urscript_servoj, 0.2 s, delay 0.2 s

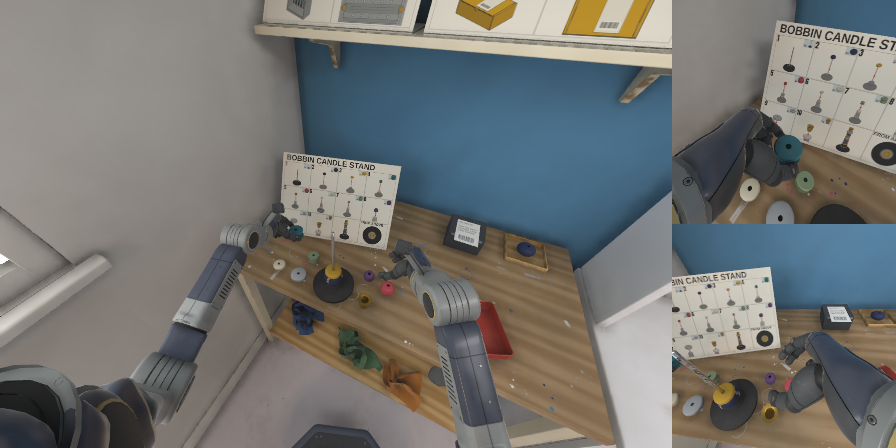R joints 10 6 -25 118 -3 -72 61, 497 -90 194, 34 54 -77, 85 -53 0, 50, tips 15 14 124, 24 79 126, 7 79 125, -10 40 66, -21 39 59. L joints 40 34 -49 78 29 -49 51, 647 192 131, 30 -57 -76, -88 -47 1, 25, tips 15 -19 124, 15 -73 125, 6 -45 63, -10 -42 56, -22 -41 51. Torso joints 602. Base. Camera 115 9 706, 71 7 -70, 10 -100 0
servoj([0.1791, 0.1091, -0.4349, 2.0573, -0.0554, -1.2493, 1.0617]) # right
rq_move(121) # right
set_thumb([0.015, 0.014, 0.124]) # right
set_index([0.024, 0.079, 0.126]) # right
set_middle([0.007, 0.079, 0.125]) # right
set_ring([-0.010, 0.040, 0.066]) # right
set_little([-0.021, 0.039, 0.059]) # right
servoj([0.6901, 0.5924, -0.8548, 1.3693, 0.5012, -0.8549, 0.8851]) # left
rq_move(189) # left
set_thumb([0.015, -0.019, 0.124]) # left
set_index([0.015, -0.073, 0.125]) # left
set_middle([0.006, -0.045, 0.063]) # left
set_ring([-0.010, -0.042, 0.056]) # left
set_little([-0.022, -0.041, 0.051]) # left
set_torso([0.602])
set_base([0.000, 0.000, 0.0000])

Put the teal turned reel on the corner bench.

servoj([0.1791, 0.1098, -0.4349, 2.0588, -0.0552, -1.2516, 1.0618]) # right
rq_move(122) # right
set_ring([-0.010, 0.040, 0.065]) # right
servoj([0.6639, 0.5787, -0.8631, 1.1012, 0.6105, -0.6070, 0.7242]) # left
rq_move(230) # left
set_thumb([0.016, -0.030, 0.122]) # left
set_index([0.016, -0.062, 0.123]) # left
set_middle([0.006, -0.044, 0.063]) # left
set_little([-0.021, -0.041, 0.051]) # left
set_base([0.000, 0.000, 0.0003])
